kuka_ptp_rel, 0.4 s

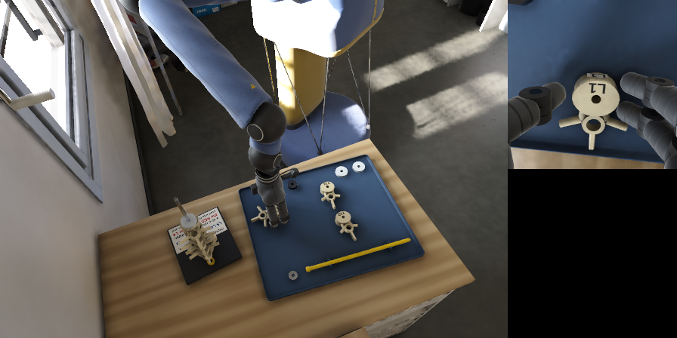R joints 30 114 -54 111 -62 12 126, 375 -816 33, 0 0 -100, 87 -49 0, 51, tips 0 -37 177, 15 36 179, -15 36 178. Torso joints 504. Base. Camera 742 -1154 935, -46 37 -81, 74 67 -11

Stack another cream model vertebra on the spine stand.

GRIP(35.0)
SET_thumb({thumb_x 0.0, thumb_y 8.6, thumb_z 0.0})
SET_index({index_x 0.0, index_y -9.5, index_z 0.0})
SET_middle({middle_x 0.0, middle_y -8.4, middle_z 0.0})
